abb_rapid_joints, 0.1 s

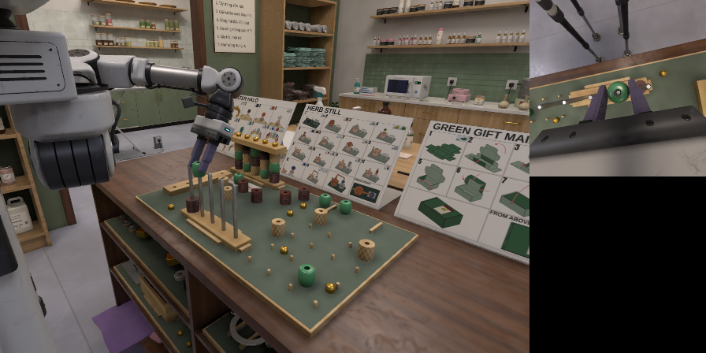R joints -76 108 85 123 50 105 131, 516 86 179, -50 0 -87, -1 100 0, 35. Torso joints 604. Base. Camera 137 -560 431, 64 68 -36, 73 -69 1
MoveAbsJ [-76.4,108.1,85.3,122.9,50.4,104.5,131.3], vmax, fine, tool0;
g_MoveTo 34.6;
Set_torso [604.2];
Set_base [0.0,0.0,0.0];

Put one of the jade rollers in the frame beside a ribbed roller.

MoveAbsJ [-75.5,105.4,90.4,124.3,55.4,101.2,131.2], vmax, fine, tool0;
g_MoveTo 21.7;
Set_torso [605.0];
Set_base [0.1,0.0,0.0];
